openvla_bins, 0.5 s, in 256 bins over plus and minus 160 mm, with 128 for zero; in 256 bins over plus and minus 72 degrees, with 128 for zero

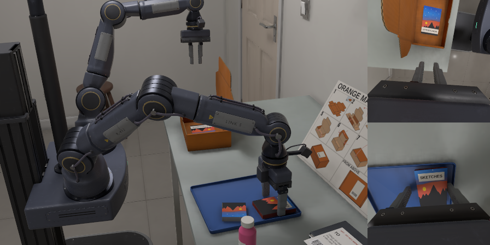R 249 219 1199, 6 91 41, 26 39 -88, 87. L 48 -244 1710, 4 98 21, -99 7 -15, 22. Base. Camera 733, -6 -91 -42

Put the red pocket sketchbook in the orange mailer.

128 129 128 128 128 128 192 128 128 128 128 128 128 51 128 128 128
